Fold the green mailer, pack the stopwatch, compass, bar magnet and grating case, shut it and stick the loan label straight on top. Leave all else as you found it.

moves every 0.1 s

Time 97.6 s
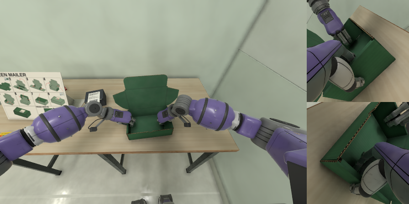C546 R522633341528587540406533496028t515526624i524571625m506569624r490540563e594574289 L465632334512597523401513498005t515464623i523444624m506445624r490456555e397568266

R503504502501500500500
R504502501499497506500t501511498i499493499m499494499r500500499
R505501501499496509500
R504500501499496510500t501512497i499491498m500493498r500500499
R504500501498496510500t502513497i499489498m500492498
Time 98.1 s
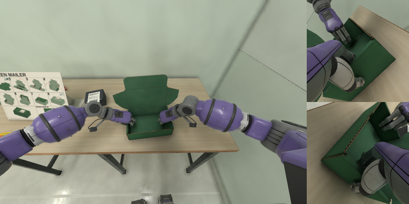C546 R523633341513591540402518490023t515530623i523569625m506567624r490541561e599572286 L465632333512597523401512498005t515465623i523444624m506445624r490456555e397568266

R503500501497496510500t502514497m500492498
R503500501497496510500t502514496i499489498m500492498r500500499
R503500501496496509500t502517495i499488497m500492497
R503500502495497509500t502518494i499488497m500491497r500500499
R503501502495497509500t502519494i499487496
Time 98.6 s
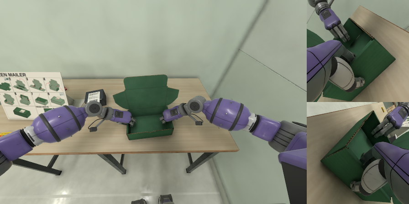C546 R523633341496594535401502483019t515531623i523566625m506564624r490541560e602570284 L465632333512597523401513498005t515465623i523444624m506445624r490456555e397568266

R504501502495497509500t502520493i499487496m499491497
R503501501495497508500t502522493i499486496m499490497
R502502501496498505500t502522492m499489496
Rt502524491i498485495m500488495
hold
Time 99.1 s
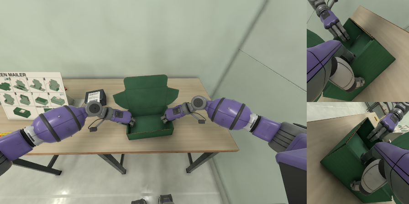C546 R524632341484595529403490479017t515532623i523565625m506563625r490542559e602571283 L465632333512597523401513498005t515464623i523444624m506445624r490456555e397568266

Rt502526490i498484495r500500499
R501502501t503527489i498483494m499487494
R501502501499500501500
R501501501499499502500t503528488i498482494m499486494
hold
R501500501499499502500t503530487i498481493m499485493r500500499
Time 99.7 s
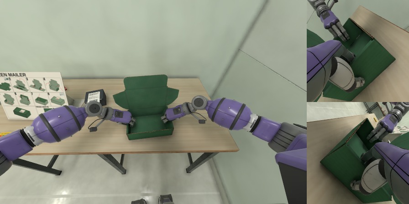C546 R524632341483594528403488479016t516533623i524565625m506563625r490542559e602571283 L465632333512597523401513498005t515464623i523444624m506445624r490456555e397568266

hold
Rt503531485i497480492m500484492
R500500500500500501500
Rt503533485i497479492m500483492r500500499
Rt503533484i497479492
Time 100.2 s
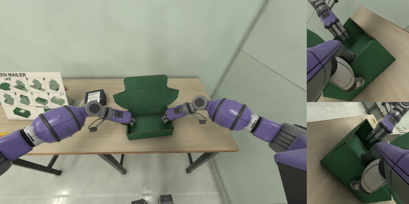C546 R524632341481594528403487478015t516534623i524565625m507563625r490543558e602571282 L465632333512597523401513498005t515465623i523444624m506445624r490456555e397568266

R500500501t503534483i497479492m498483492
Rt503536482
R501499501500499503500t504536481m499484492
R501499500502498505500t504537480i496480491m500484491r500500499
R502499500503498506500
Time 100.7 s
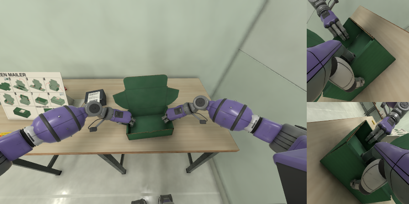C546 R524632341478593529404485477011t517534623i524561625m508560624r490544557e603572281 L465632333512597523401513498005t515464623i523444624m506445624r490456555e397568266

R502499500503499506500
R501499500502499506500
R501499500502498505500
R501499500501499504500
hold
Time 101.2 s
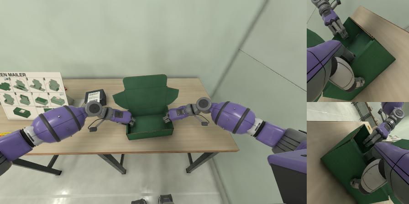C546 R524631341470590533406479473010t518535623i523561624m509559624r490544556e604573279 L465632333512597523401513498005t515464623i523444624m506445624r490456555e397568266

R500500501500500501500
R500500501
hold
hold
hold
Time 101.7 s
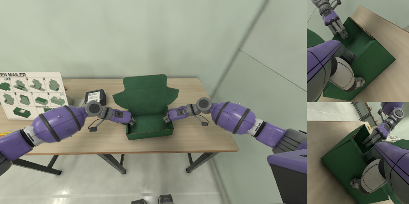C546 R525631341470589533406478473009t518536623i523560624m509559624r490544557e604573278 L465632333512597523401513498005t515464623i523444624m506445624r490456555e397568266

hold
Rt501535481i497483493
hold
hold
hold
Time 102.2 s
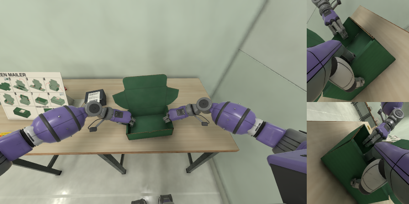C546 R525631341470589533406478473008t517536623i522559624m509558624r490544557e604573278 L465632333512597523401513498005t515464623i523444624m506445624r490456555e397568266

R498501500500503494500t501529486i499487494m497488493
R496502500501505488500t500512496i500495498m498496498
R494503499501506486500t500499500i500501500m501500500r500500501e500489511
R493503499502507485500t500499500m501501500
R493502500502507485500t500500499i499503500m501503500
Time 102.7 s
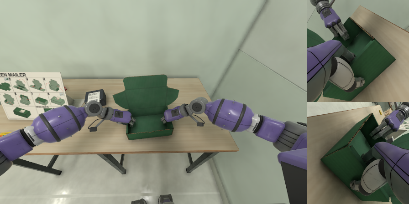C546 R524632341492593537402499482012t517532623i523560624m509559623r490544556e604569283 L465632333512597523401512498005t515465623i523444624m506445624r490456555e397568266

R494503500502506485500t500500499i500503500m501503500
R496502501501504491500t501500499i500503500m501504500
Ri500501500
Rt501502499i500499500
Rt501503499
Rt499497501i501503502m497500502r500496510
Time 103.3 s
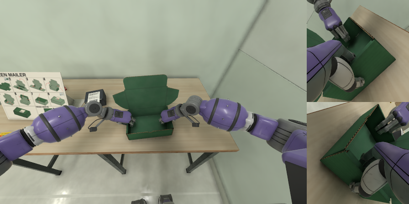C546 R523633341507592539402513488019t517529623i523562624m509563623r490544556e601570285 L465632333512597523401512498005t515465623i523444624m506445624r490456555e397568266

R500500501500499501500i501500502m497498502
Rt498497501i501498501m497497501
R502500501499499502500i500494500m499495500
R502501501499499503500i500494500m500495500
R502501501498499504500i500494500m500495500
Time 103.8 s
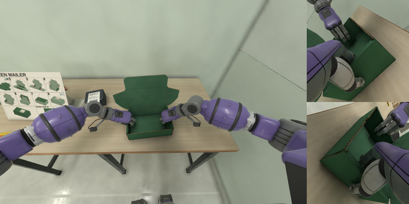C546 R523632340503592538401509486018t515526624i524559626m506558625r490540566e602569285 L465632333512597523401512498005t515464623i523444624m506445624r490456555e397568266

R503501502498498505500i500494500m500495500
R504501502498498506500i500494500m500495500
R504500502498498506500i500495499m500495500
R505501502497498506500t501511498i498494497m500496498r500500498
R505502502497498507500t503526492i496487494m499490493r500500497
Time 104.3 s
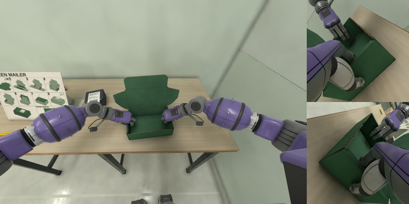C546 R523632340493593535402500482013t515526624i525554626m506553626r490541567e603569284 L465632334512597523401513498005t515464623i523444624m506445624r490456555e397568266

R506502502497498507500t505539483i495481490m498484489
R506501502497498506500t506542479i495479489m498483488r500500497
R505502502498499504500t506543478i495478489m498482489r500500498
Rt505541479i495477489m498481489r500501498
Rm498481489r500501498
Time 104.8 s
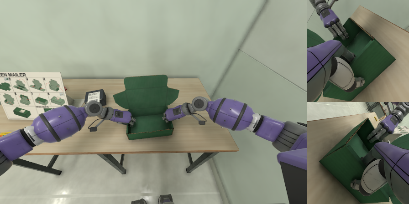C546 R524631341484593532403490479003t516533623i523551625m506550624r489543563e604569283 L465632333512597523401512498005t515464623i523444624m506445624r490456555e397568266

hold
R502502501t504537482i494480490m499483490r500501497
R502503502496500501500t503531486i496484492m499486492
R502504503492499502500t502527489i496486493m499488493r500500498
R502505504490499502500t501523491i497487494m500489494r500499498
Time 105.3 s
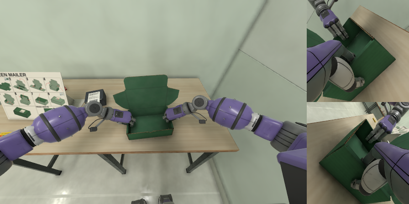C546 R524631341481595526403487479003t515533623i522551625m506551625r489545559e603570284 L465632334512597523401512498005t515464623i523444624m506445624r490456555e397568266

R502506504490499501500t501521492
R502509503493500500500t500519494i497488495m498490495
R502512502t499518494i495490496r500499498
R501514501t501518494m497492496
R501516501
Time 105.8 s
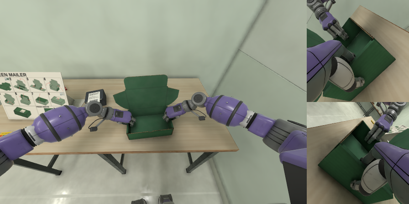C546 R524632342480596518403484480004t516532623i523551626m508551624r489544556e600571286 L465632334512597523401513498005t515464623i523444624m506445624r490456555e397568267

R502517501t501518495e497503501
R502517501t501518495
R502517501t501518495
hold
hold
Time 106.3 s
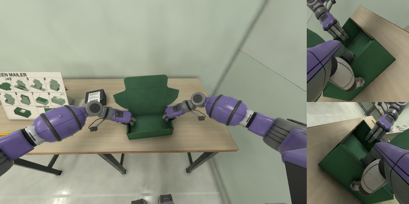C546 R523632342481596519403484480004t516531624i523550625m507550624r489544556e600570287 L465632334512597523401513498005t514464623i523444624m506445624r490456555e398568267

R503514501500501498500t501510497i499495498m499496498 L500510498498498502500t501491498i500502499m500503499
R502512500502502495500t500501500i500499500m500499500r500500501 L501508498500497505500t500499500i500501500m500501500
R502510500503502494500t500499500i500501500m500501500 L501507498501496506500t500501500i500499500m500499500
R503507499503503494500t499498500i500501500m500501500r500500501 L501504498501496506500t500502500i500498500m500499500r500500501
R502505499503503493500t500498500i499501499m500502499 L501502499501496506500t500502500i500498500m500498500r500500501
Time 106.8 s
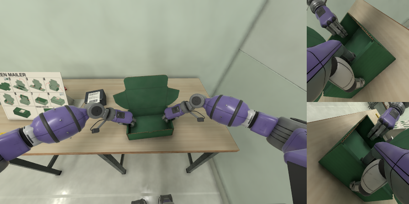C546 R524632341489596525402494482008t516530624i523553626m507553625r489544555e602568286 L465632333502597526400504492008t514466623i523442624m506443624r490456555e396566266

R502503498503503493500t500497500i499501499m500502499 L502500499502496506500t500503500i500497500m500498500
R502501498504503493500t500493500i500511499m500512499r501498503 L502499499503496507500t500508500i500492500m500489500r500500503
R501495499503502494500t499488501i501521499m500521500r501497505 L502494500502497506500t501513501i500486501m500481500r500503507
R500478501496501498500t499488501i500522498m500519501r501497509 L501478501496498501500m500484500
R501463502488501501500t500493500i501513500m499510501 L499463501489498495500i500492501m500493501r500502506
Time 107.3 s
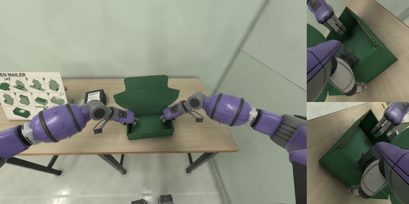C546 R525630341500596530401505486033t515520624i523568625m507569624r490541559e602565287 L465630333491596528401495487032t515476624i523431625m506428625r490458560e396563268

R505460501485503502500t500499500i501503501r500500505 L495460500486497494500r500501504
R510466499485506502500t500503500i501498501r500500502 L491466497486495495500t500501500e494482504
R516473499486509501500 L485473494486491496500m501501500
R519480498487510500500 L481480493487490496500r500500501
R513490498492507499500 L487490495492493498500
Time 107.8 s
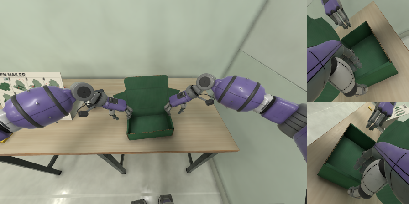C546 R530612340499600505400500496041t515518625i524575625m506575625r490540566e605558289 L461611330499600505403500476040t515480624i523426626m506425625r490460565e391554267

hold
R500502500499500500500
hold
R500501500
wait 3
R501502499 L500502499
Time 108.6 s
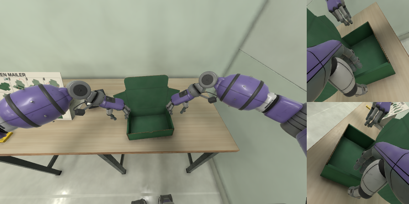C546 R532610340500600500400500500041t515519625i524575625m506575625r490540566e606557288 L458609329500600500404500472040t515480624i523426626m507425625r490460566e391554267

hold
R500501499
hold
hold
R487497490500507500500e503495499 L501498491500493500500
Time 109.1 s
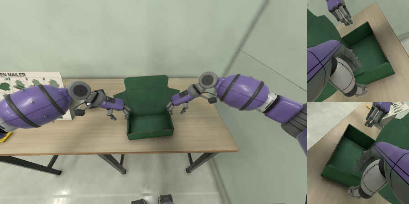C546 R532610339500600500400500502041t515519625i524574625m506575625r490540566e606557288 L458609329500600500404500471040t515480624i523426626m507425625r490460566e391554267

R473492479500513500500 L502494482500486500500
R468489474500516500500 L503491478500484500500
R470491476500515500500 L503492479500485500500
R482495486500509501500 L502496488500491499500
L501499497
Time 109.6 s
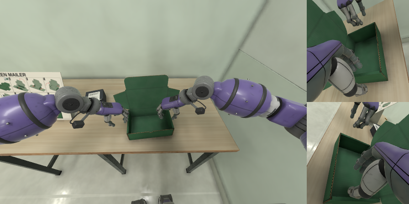C546 R519606329500600501403500524040t515519625i524574625m506575625r490540566e607556288 L460606320500600500413500450040t515480624i523426626m507425625r490460566e385551259

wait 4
L500500500
hold
hold
hold
L499500500 B500501500
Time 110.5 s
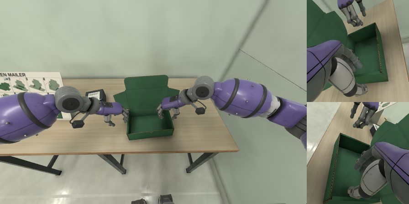C546 R519606329499600500403499524040t515519625i524574625m506575625r490540566e607556288 L460606320500600500413500450040t515480624i523426626m507425625r490460566e385551258

B500503500
B500504500
L500500500 B500506500
B500507499
L500500500 B500508499
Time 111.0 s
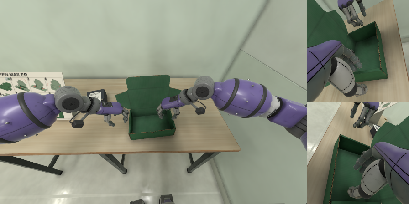C546 R519606329499600500403499524040t515519625i524574625m506575625r490540566e607556288 L460605320500600500413500450040t515480624i523426626m507425625r490460566e386551258

B500509500
B500511500
B501512499
B501513499
B500515499
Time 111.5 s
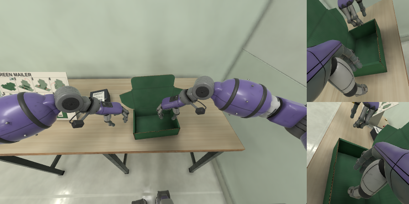C546 R519606329499600500403499524040t515519625i524574625m506575625r490540566e608556288 L460605320500600500413500450040t515480624i523426626m507425625r490460566e386551258

B500516499
B500517499
B500518499
R500500500 B500520499
B501521499
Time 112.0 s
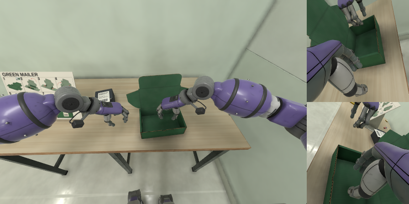C546 R519606328499600500403499524040t515519625i524574625m506575625r490540566e608556288 L460605320500600500413500450040t515480624i523426626m507425625r490460566e386551258

B501522499
B500524498
B500525498
B501525499
B501526499
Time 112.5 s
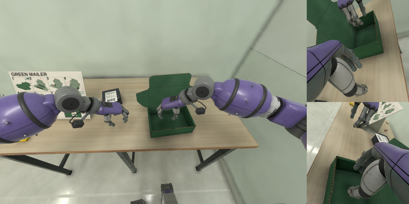C546 R519606329499600500403499524040t515519625i524574625m506575625r490540566e608556288 L460605320500600500413500450040t515480624i523426626m507425625r490460566e387551259

B500527498
B500528498
B501530498
B501531498
B501532498
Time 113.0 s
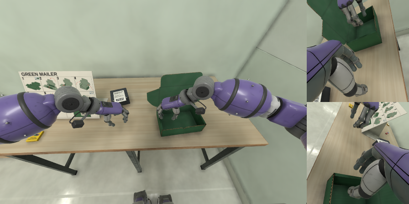C546 R519606328499600500403499524040t515519625i524574625m506575625r490540566e609556288 L460606320500600500413500450040t515480624i523426626m507425625r490460566e387551258

B500532498
B500533498
B501534498
B501535498
B501535498
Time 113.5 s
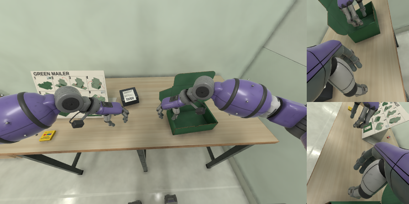C546 R519606328499600500403499524040t515519625i524574625m506575625r490540566e607556288 L460605320500600500413500450040t515480624i523426626m507425625r490460566e385551258

B500536498
B500537498
B501537498
B501539498
B501538498
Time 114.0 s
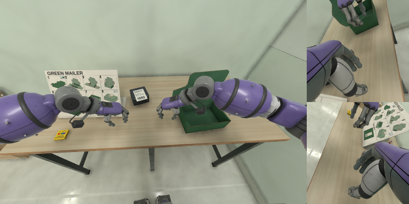C546 R519606328499600500403499524040t515519625i524574625m506575625r490540566e609556288 L460606320500600500413500450040t515480624i523426626m507425625r490460566e387551258

B501539498
B501539498
B500540497
B500540497
B501540498
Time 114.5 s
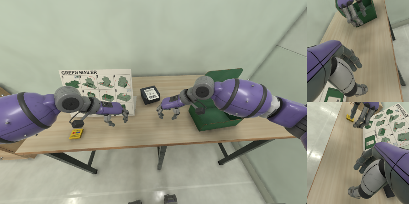C546 R519606328500600500403500524040t515519625i524574625m506575625r490540566e609556288 L460606320500600500413500450040t515480624i523426626m507425625r490460566e388551259

B501540498
B501542497
B501541497
B501541498
B501541498
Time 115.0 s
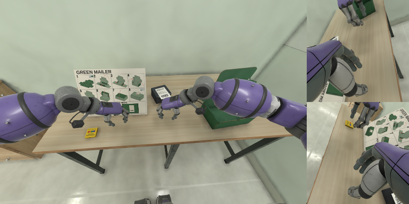C546 R519606328499600500403499524040t515519625i524574625m506575625r490540566e609556288 L460605320500600500413500450040t515480624i523426626m507425625r490460566e388551258

B501541498
B501541498
B500541497
B500540497
B501541498
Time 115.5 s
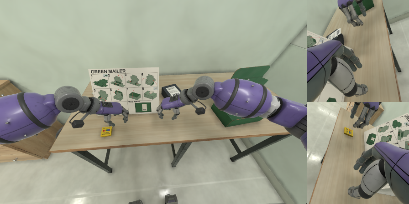C546 R519606329500600500403499524040t515519625i524574625m506575625r490540566e609556288 L460605320500600500413500450040t515480624i523426626m507425625r490460566e387551259

B501540498
B501541497
B501541497
B501540498
B500540498
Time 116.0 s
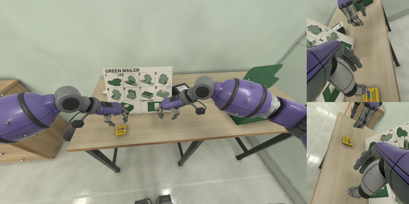C546 R519606328499600500403499524040t515519625i524574625m506575625r490540566e609556288 L460605320500600500413500450040t515480624i523426626m507425625r490460566e388551258

B500539498
B501538498
B501538498
B501537498
B501538498
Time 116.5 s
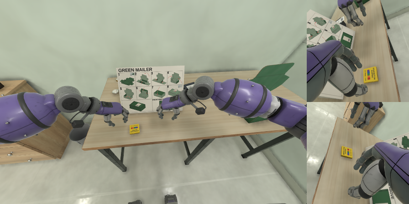C546 R519606328499600500403499524040t515519625i524574625m506575625r490540566e609556288 L460605320500600500413500450040t515480624i523426626m507425625r490460566e387551258

B501537497
B500535498
B500535498
B501533498
B501533498
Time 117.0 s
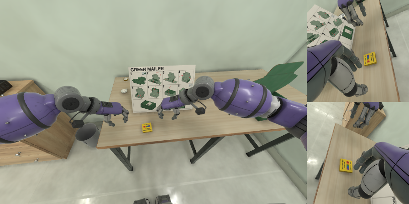C546 R519606329500600500403499524040t515519625i524574625m506575625r490540566e609556288 L460605320500600500413500450040t515480624i523426626m507425625r490460566e387551259

B501532498
B501532498
B500530498
B500530498
B500528498
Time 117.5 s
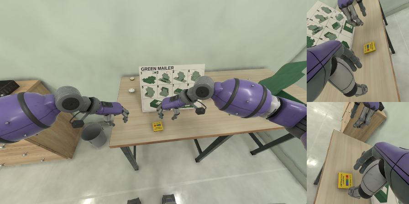C546 R519606328500600500403499524040t515519625i524574625m506575625r490540566e608556288 L460605320500600500413500450040t515480624i523426626m507425625r490460566e387551258

B501527499
B501527499
B501526499
B500525498
B500524498
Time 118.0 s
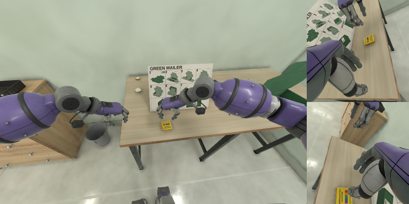C546 R519606328500600500403500524040t515519625i524574625m506575625r490540566e607556287 L460606320500600500413500450040t515480624i523426626m507425625r490460566e386551258

B500522499
B501521499
B501520499
B500519499
B500517499
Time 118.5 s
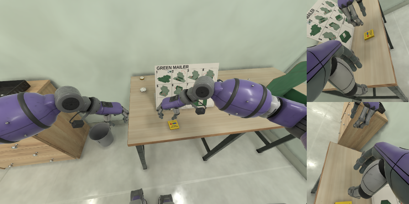C546 R519606328500600500403500524040t515519625i524574625m506575625r490540566e608556288 L460606320500600500413500450040t515480624i523426626m507425625r490460566e386551258

B500516499
B500515499
B500514499
B501513499
B501511499
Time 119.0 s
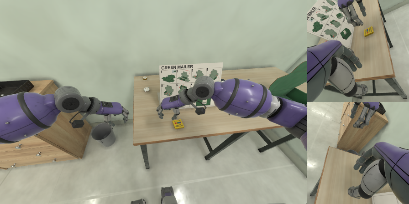C546 R519606329500600500403499524040t515519625i524574625m506575625r490540566e608556288 L460605320500600500413500450040t515480624i523426626m507425625r490460566e386551258

B500510499
B500509500
B500507500
B500505500
B500504500
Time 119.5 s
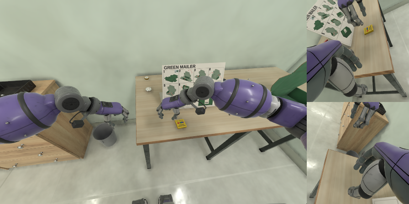C546 R519606328500600500403500524040t515519625i524574625m506575625r490540566e607556288 L460606320500600500413500450040t515480624i523426626m507425625r490460566e386551258

B500503500
hold
B500501499
B500502497
B501505494
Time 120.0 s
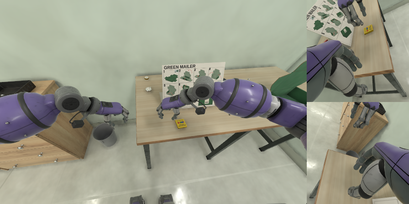C546 R519606328499600500403499524040t515519625i524574625m506575625r490540566e607556288 L460605320500600500413500450040t515480624i523426626m507425625r490460566e385551258

B501507491
B502510487
B502512484
B503514481
B503517478
